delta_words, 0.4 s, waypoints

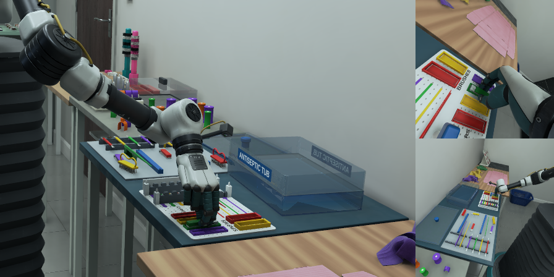R 23 525 1391, 0 100 0, 42 0 -91, 11, tips 15 33 124, 24 59 125, 7 59 125, -10 42 56, -22 42 51. Base. Camera 542, 2 24 97, 100 -6 0

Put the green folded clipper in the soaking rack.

R up 14 away 1 open 6t500497500i500504500m500503500r500500501l500500501 B500500500
